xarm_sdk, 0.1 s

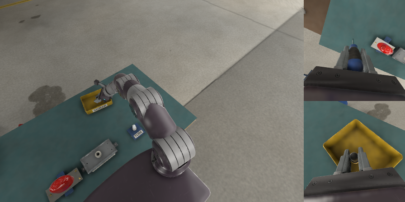R 676 -160 51, 52 52 -68, 71 -70 0, 23. L 325 441 255, 5 -1 -100, 30 -96 2, 30. Base. Camera -1 -47 858, 43 -38 -82, -66 -75 0
right.set_servo_cartesian([675.5, -159.6, 51.3, 179.7, -47.1, 45.5])
right.set_gripper_position(206)
left.set_servo_cartesian([325.2, 440.6, 255.4, 178.6, -2.4, 17.2])
left.set_gripper_position(271)
base.move(0.0, 0.0, 0.0)

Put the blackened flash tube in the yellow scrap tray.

right.set_servo_cartesian([675.2, -159.1, 41.4, 179.5, -47.1, 45.5])
right.set_gripper_position(0)
left.set_servo_cartesian([324.8, 440.8, 255.6, 178.5, -2.4, 17.2])
left.set_gripper_position(189)
base.move(-0.1, 0.1, 0.0)
